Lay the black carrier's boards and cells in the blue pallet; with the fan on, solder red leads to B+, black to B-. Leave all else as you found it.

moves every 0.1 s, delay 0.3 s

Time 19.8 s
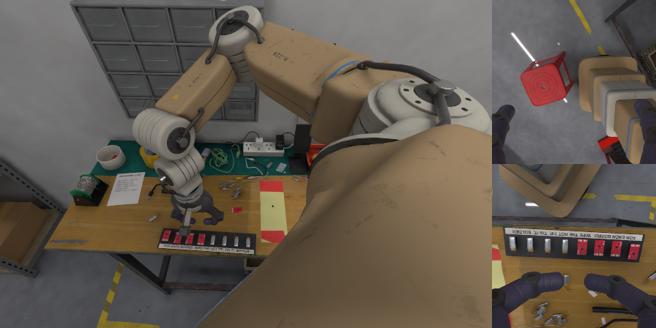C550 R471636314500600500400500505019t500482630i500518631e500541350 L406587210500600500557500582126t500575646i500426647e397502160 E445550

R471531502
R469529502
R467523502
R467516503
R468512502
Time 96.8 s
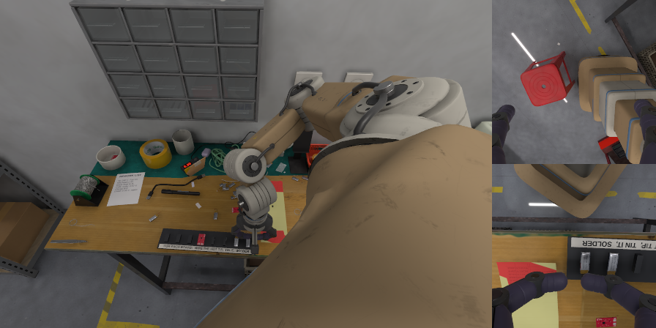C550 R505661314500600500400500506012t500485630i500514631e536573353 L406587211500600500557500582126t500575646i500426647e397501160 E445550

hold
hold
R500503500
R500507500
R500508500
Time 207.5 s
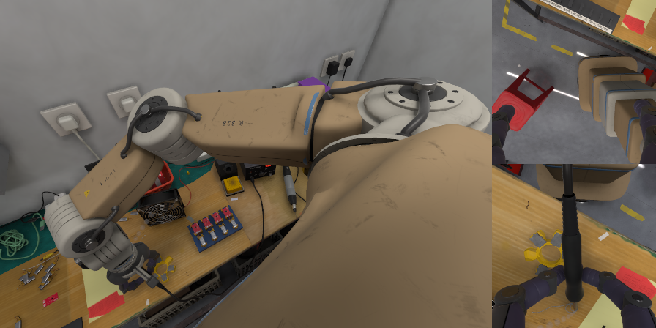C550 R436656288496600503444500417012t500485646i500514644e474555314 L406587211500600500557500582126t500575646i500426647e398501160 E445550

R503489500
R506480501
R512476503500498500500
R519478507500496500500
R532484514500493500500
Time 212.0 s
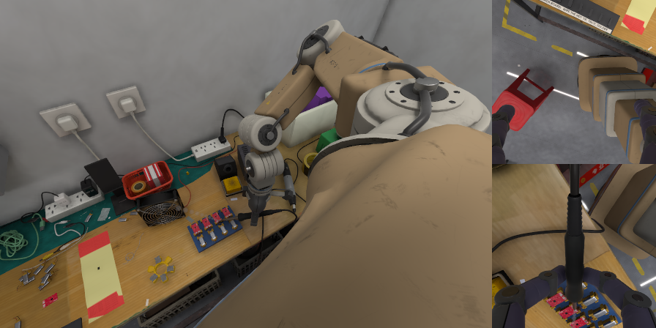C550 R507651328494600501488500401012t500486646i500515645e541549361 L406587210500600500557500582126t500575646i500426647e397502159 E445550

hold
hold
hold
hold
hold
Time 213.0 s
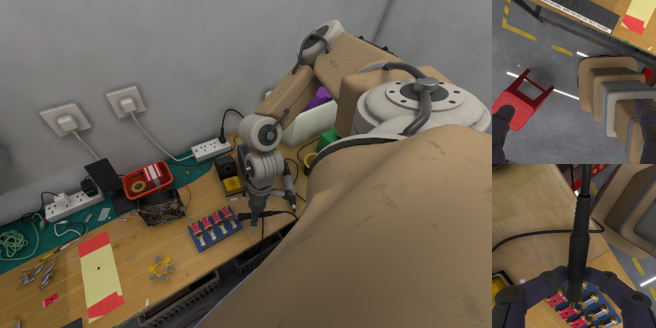C550 R507651328494600501489500401012t500487645i500516645e541549361 L406587210500600500557500582126t500575646i500426647e397502159 E445550

R504498501
R503501501
R502502500
hold
hold
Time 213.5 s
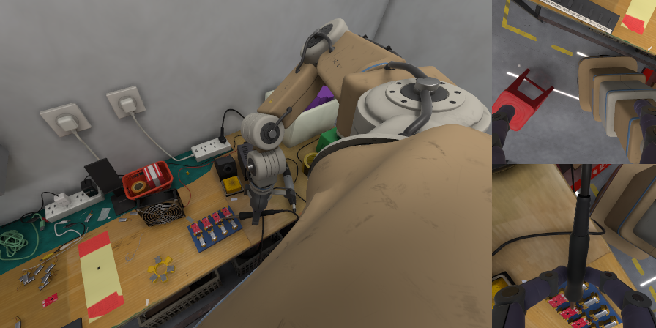C550 R508651329494600501489500401012t500487645i500516645e543549361 L406587210500600500557500582126t500575646i500426647e397502159 E445550

hold
hold
hold
hold
hold
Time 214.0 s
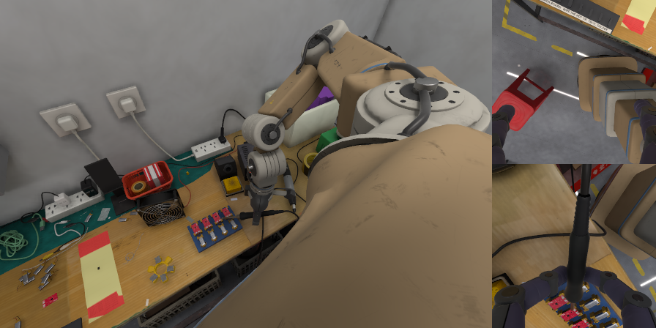C550 R508651329494600501488500401012t500487645i500516645e543549361 L406587210500600500557500582126t500575646i500426647e397502159 E445550

hold
hold
hold
hold
hold
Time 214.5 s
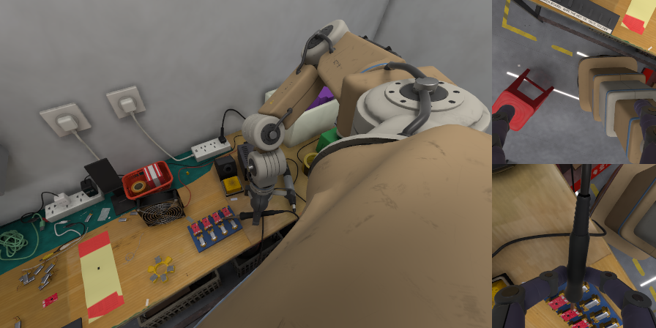C550 R508651329494600501488500401012t500487645i500516645e543549361 L406587210500600500557500582126t500575646i500426647e397502159 E445550

hold
hold
hold
hold
R501489494500507501500
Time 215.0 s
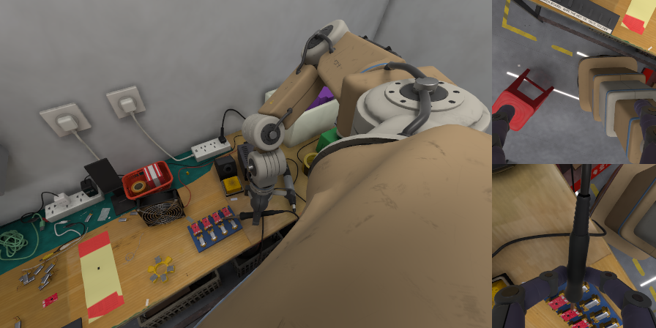C550 R508651329494600501488500401012t500487645i500516645e543549361 L406587210500600500557500582126t500575646i500426647e397502159 E445550

R501481489500515501500
R502480493501523501500
R504483500501529501500
R501490507501532502500
R496498513501532502500
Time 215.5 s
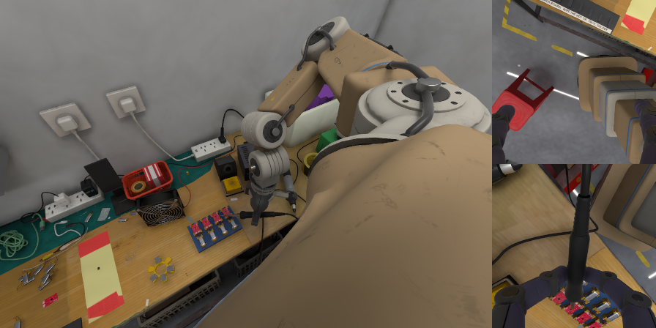C550 R508646326493600502474500403012t500487645i500516645e543548361 L406587210500600500557500582126t500575646i500426647e397502159 E445550

R490503518501532501500
R488505521501530501500
R491505525501521501500
R496505528501512500500
R501509520501505500500
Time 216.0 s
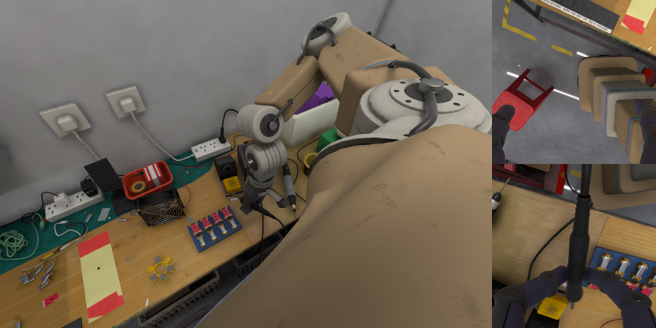C550 R506645333493599508425500434012t500487645i500516645e542546362 L406587210500600500557500582126t500575646i500426647e397502159 E445550

R502512507
R503509498
R505504492
R506500489
R507499489
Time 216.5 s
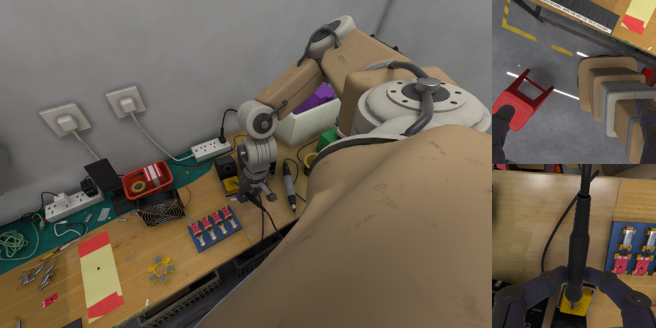C550 R505650343494599510415500447012t500487645i500516645e545547361 L406587210500600500557500582126t500575646i500426647e397501159 E445550

hold
hold
R500498499
hold
hold
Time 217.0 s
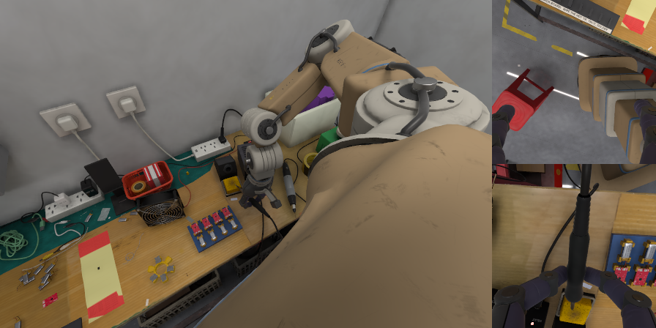C550 R507651339494599510415500447012t500487645i500516645e545549361 L406587210500600500557500582126t500575646i500426647e397502159 E445550

hold
R501499499
hold
R501493495
R502483490
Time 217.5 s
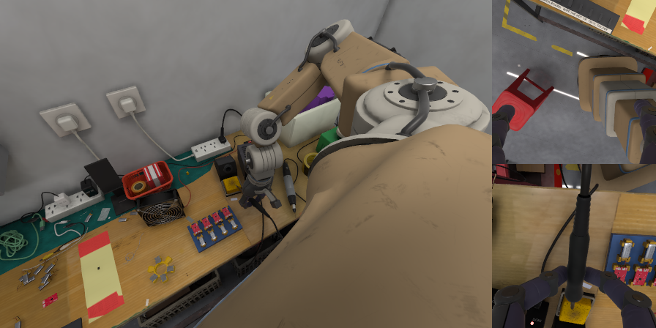C550 R507651339494599510415500447012t500487645i500516645e545549361 L406587210500600500557500582126t500575646i500426647e397502159 E445550

R498479481e483492502
R491482471500499500500e462495501
R483487464499497499500
R477492459499494499500
R472495458499492499500
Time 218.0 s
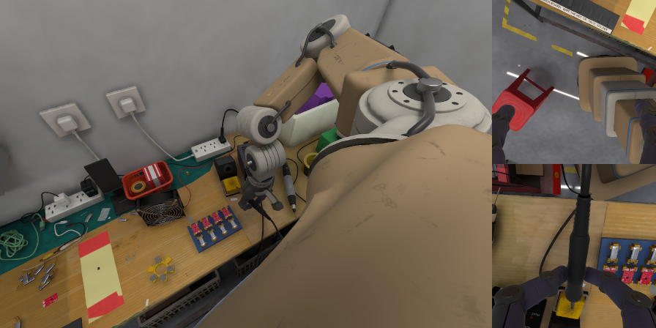C550 R506645333493599510415500447012t500487645i500516645e542547361 L406587210500600500557500582126t500575646i500426647e397502159 E445550

R468497460499491499500
R464499466499491499500
R461500470498491499500e457498475
R458500473498490499500
R456500475499490499500
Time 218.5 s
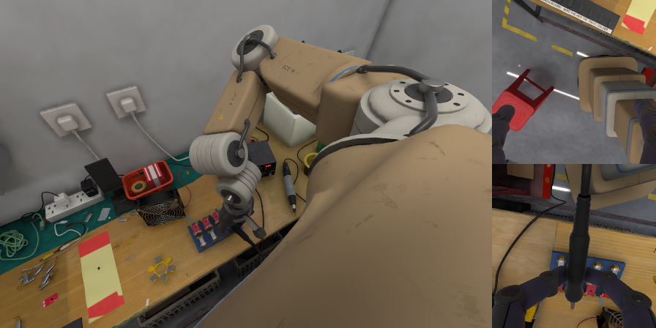C550 R492642313494599508423500436012t500487645i500516645e509549355 L406587210500600500557500582126t500575646i500426647e398501160 E445550

R456501476499491499500
R456503476499491500500
R459506478498491500500
R463508480499492500500
R465511482499494500500
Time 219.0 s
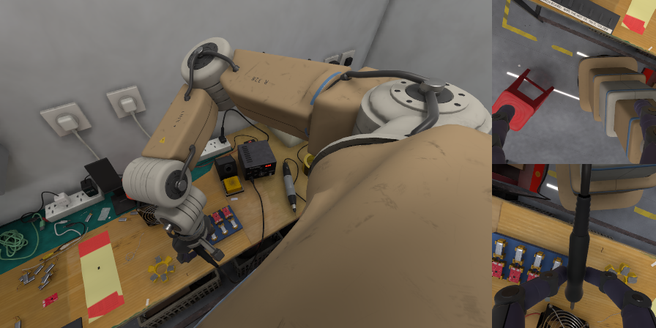C550 R468643299496600505435501424012t500487645i500516645e489549340 L406587210500600500557500582126t500575646i500426647e398501160 E445550

R466513481
R469514482500499501500e485507470
R476511486
R485507491
hold
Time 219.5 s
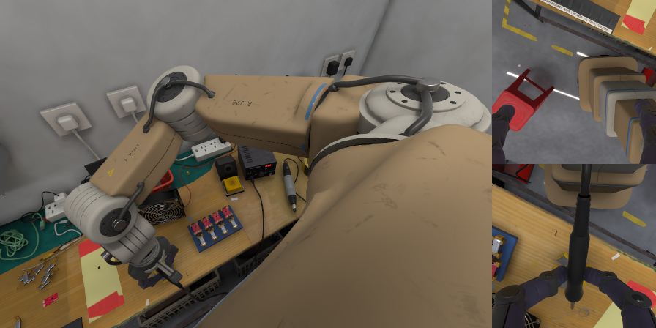C550 R448649288497600503444500417012t500487645i500516645e478553325 L406587210500600500557500582126t500575646i500426647e398501160 E445550

hold
hold
hold
hold
hold
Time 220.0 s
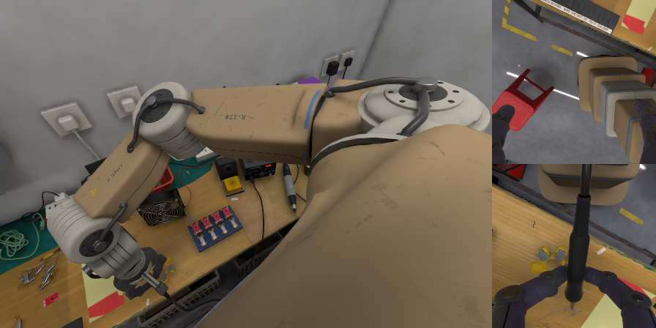C550 R442653285496600503444500417012t500487645i500516645e475555317 L406587211500600500557500582126t500575646i500426647e398501160 E445550

R502499502
hold
hold
R502498500
hold
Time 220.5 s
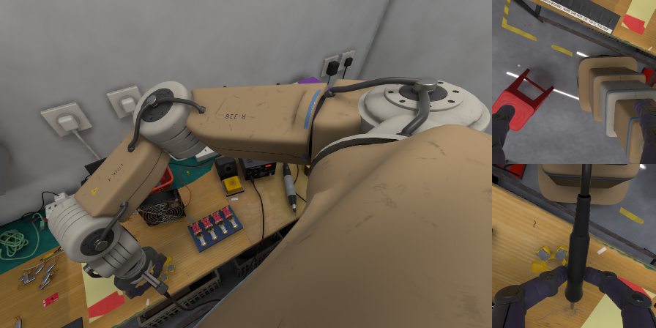C550 R442653285496600503444500417012t500487645i500516645e475555318 L406587211500600500557500582126t500575646i500426647e398501160 E445550

hold
hold
R497501504
R494503508
R495504507
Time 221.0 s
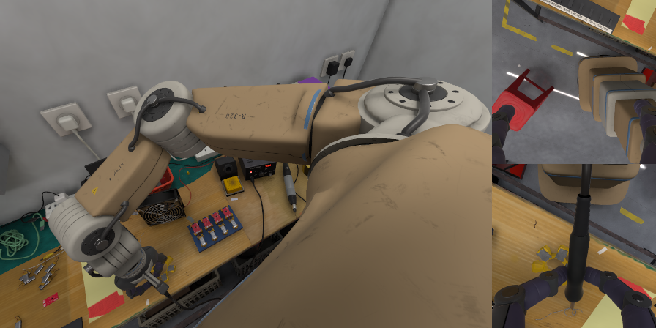C550 R443653285496600503444500417012t500487645i500516645e475555318 L406587211500600500557500582126t500575646i500426647e398501160 E445550

R497504505
R499504502
R502504500
R503502499
R503500499
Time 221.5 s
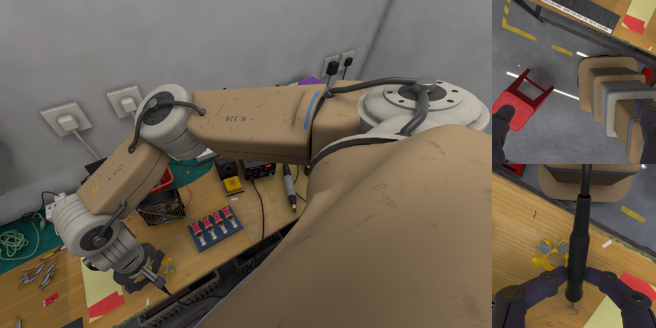C550 R440655288496600503444500417012t500487645i500516645e475556317 L406587211500600500557500582126t500575646i500426647e398501160 E445550

R503499499
hold
hold
R502498500
hold
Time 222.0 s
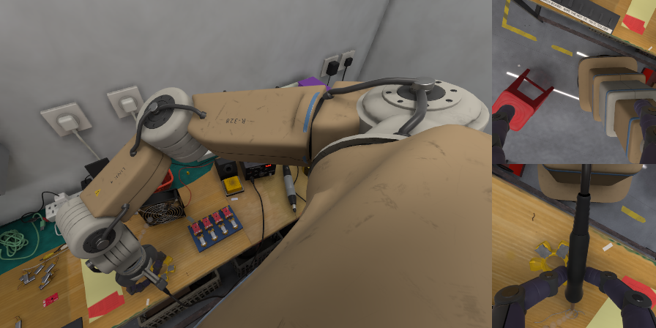C550 R440656287496600503444500417012t500487645i500516645e475557317 L406587211500600500557500582126t500575646i500426647e398501160 E445550

R502499500
R502499499
hold
R502498500
R503498500
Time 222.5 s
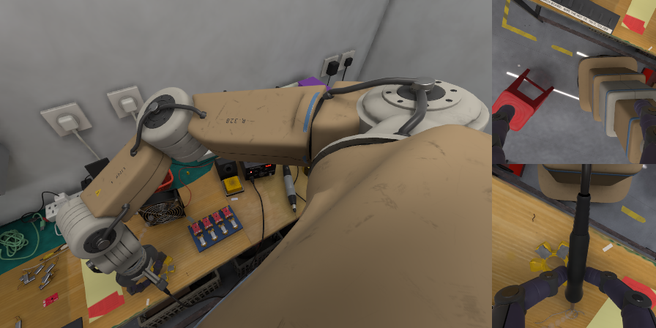C550 R441656287496600503444500417012t500487645i500516645e475557317 L406587211500600500557500582126t500575646i500426647e398501160 E445550

hold
R502499500
R502499500
hold
hold
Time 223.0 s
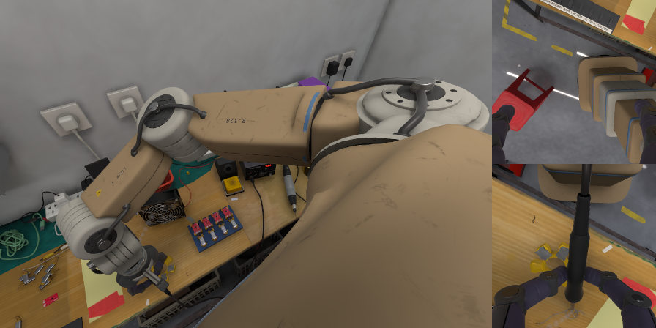C550 R441656287496600503444500417012t500487645i500516645e475557317 L406587211500600500557500582126t500575646i500426647e398501160 E445550

R502498500
hold
R502499499
hold
R503497500
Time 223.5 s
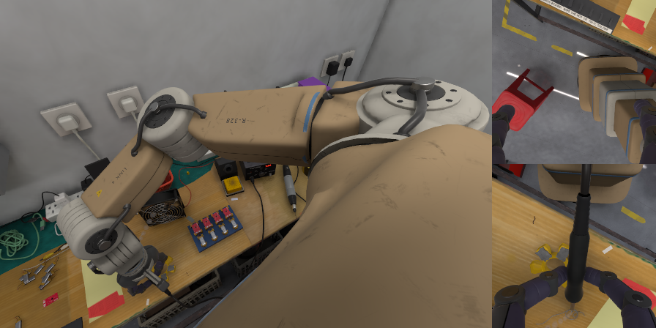C550 R441656287496600503444500417012t500487645i500516645e475557317 L406587211500600500557500582126t500575646i500426647e398501160 E445550

R504487500
R507478501
R514475504500498500500
R522477511500495500500
R536484520500491500500e516486533
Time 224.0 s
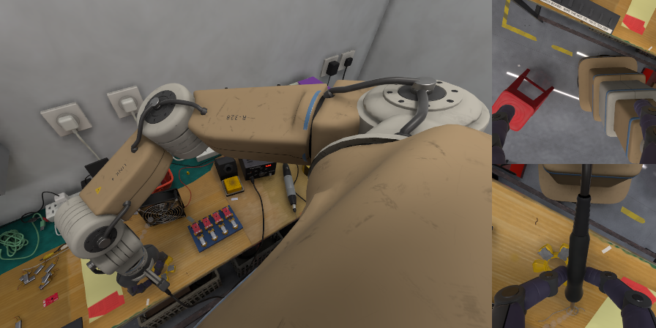C550 R442653287495600503444500417012t500487645i500516645e475556318 L406587211500600500557500582126t500575646i500426647e398501160 E445550

R549492528500489500500e525490540
R556496533500488499500e532494542
R558498534500488499500e538495542
R557498534500488499500
R556498534500488499500
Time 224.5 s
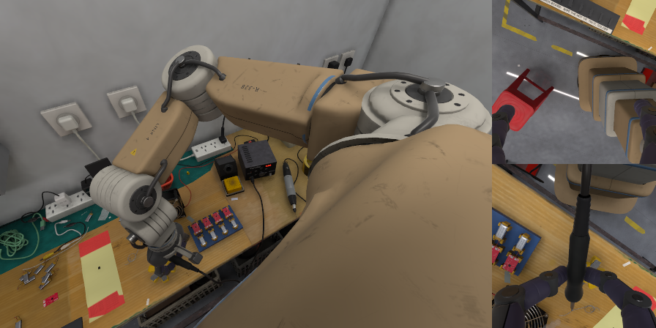C550 R460645297494600503456500410012t500487645i500516645e483549333 L406587211500600500557500582126t500575646i500426647e398502160 E445550

R555499534500488500500
R554500533500488500500
R549502531500489499500
R541505527500492499500
R531507521501495500500e553505506
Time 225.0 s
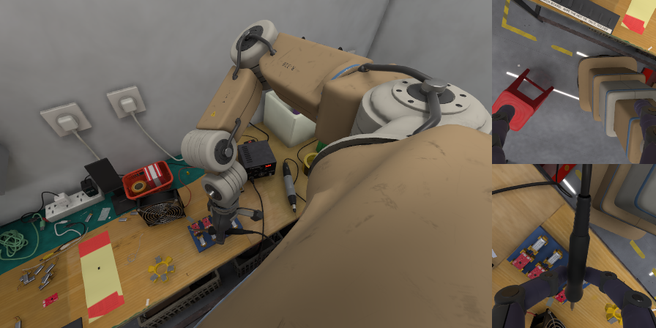C550 R490645315493600501478500403012t500487645i500516645e509547355 L406587210500600500557500582126t500575646i500426647e398502159 E445550

R523506514501498500500
R513503507
hold
R500499500
hold
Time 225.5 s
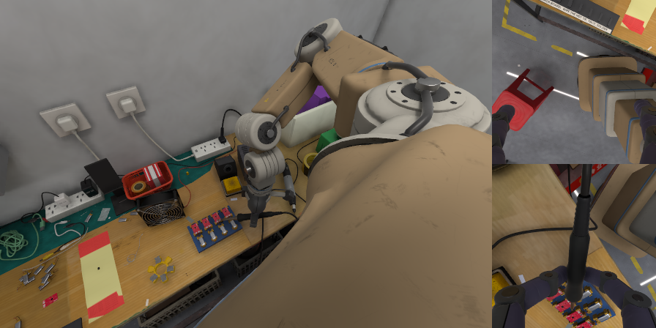C550 R507648326494600501488500401012t500487645i500516645e541549361 L406587210500600500557500582126t500575646i500426647e397502159 E445550

hold
hold
R499503498
R498507498
R499507498
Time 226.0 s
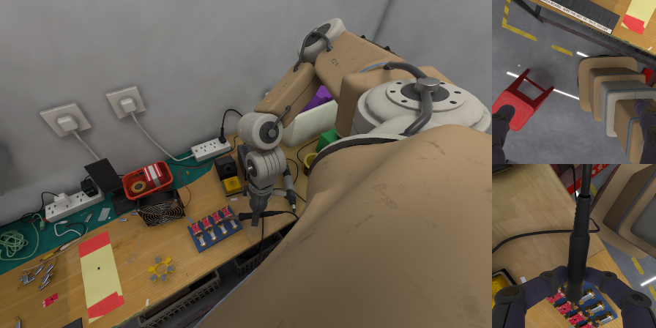C550 R507648327494600501488500401012t500487645i500516645e541549361 L406587210500600500557500582126t500575646i500426647e397502159 E445550

R500505499
hold
hold
hold
hold
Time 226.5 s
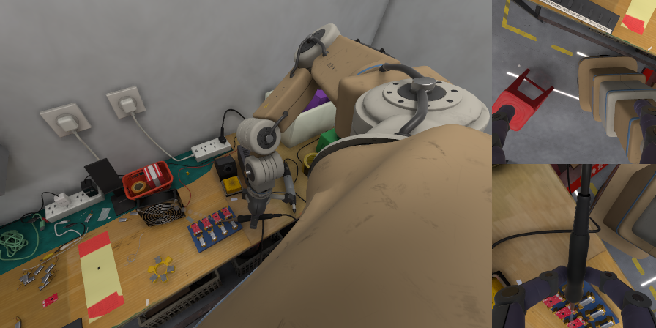C550 R507652326494600501488500401012t500487645i500516645e540551361 L406587210500600500557500582126t500575646i500426647e397502159 E445550

hold
hold
hold
Rt500531481i500455470
hold
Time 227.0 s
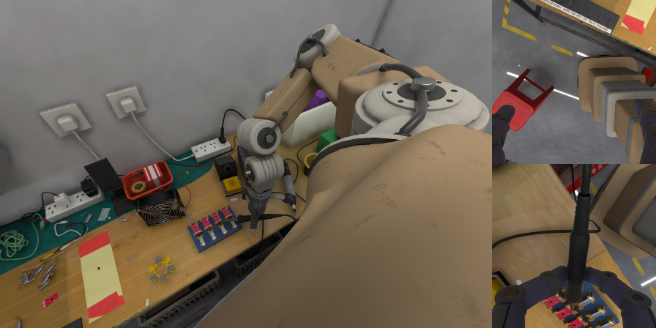C550 R507652326494600501488500401012t500487645i500516645e540551361 L406587210500600500557500582126t500575646i500426647e397502159 E445550

hold
hold
hold
hold
hold
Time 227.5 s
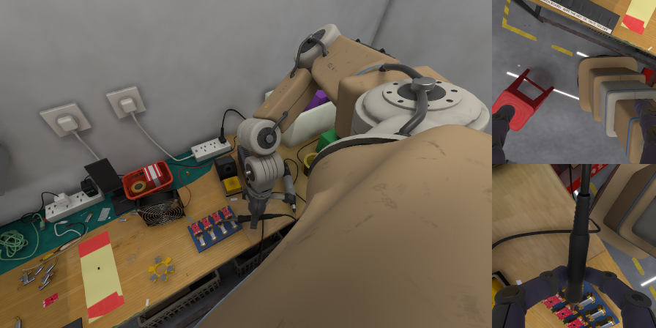C550 R507652326494600501488500401012t500487645i500516645e540551361 L406587210500600500557500582126t500575646i500426647e397502159 E445550

hold
hold
hold
hold
R502497500
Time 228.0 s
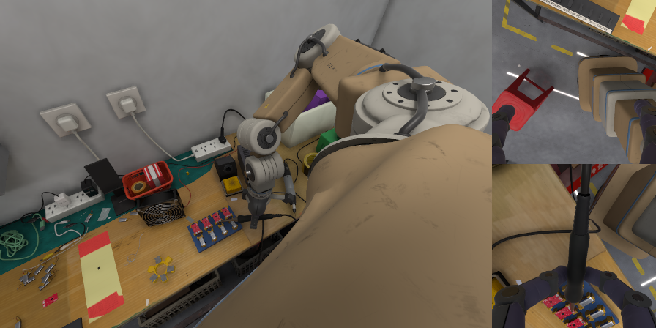C550 R507652326494600501488500401012t500487645i500516645e540551361 L406587210500600500557500582126t500575646i500426647e397502159 E445550

R504495501
R504498501
R503502501
hold
hold
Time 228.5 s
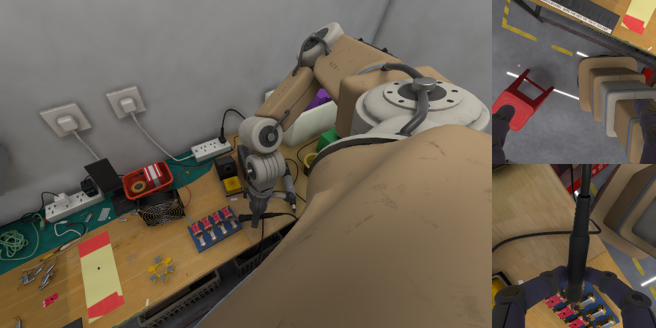C550 R508651327494600501488500401012t500487645i500516645e541550361 L406587210500600500557500582126t500575646i500426647e397502159 E445550

hold
hold
hold
hold
hold
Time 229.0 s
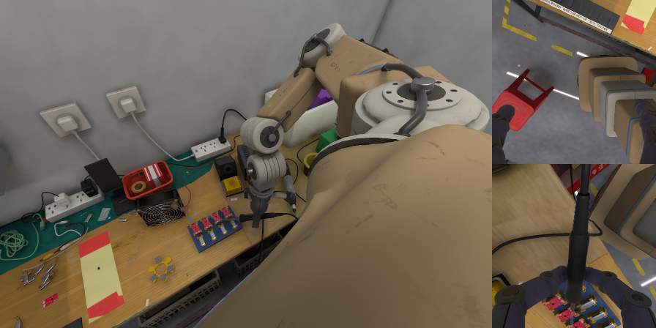C550 R508652327494600501488500401012t500487645i500516645e542551361 L406587210500600500557500582126t500575646i500426647e397502159 E445550

hold
hold
hold
hold
hold
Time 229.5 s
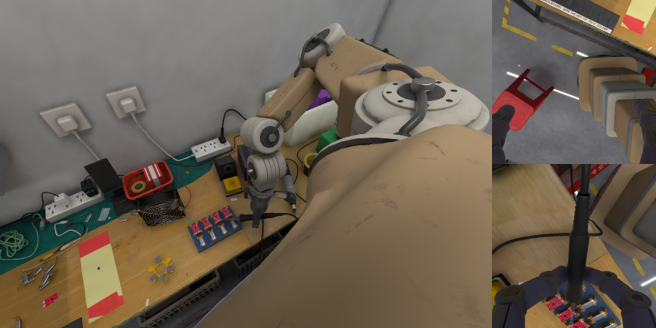C550 R508652327494600501488500401012t500487645i500516645e542551361 L406587210500600500557500582126t500575646i500426647e397502159 E445550

hold
hold
hold
hold
hold
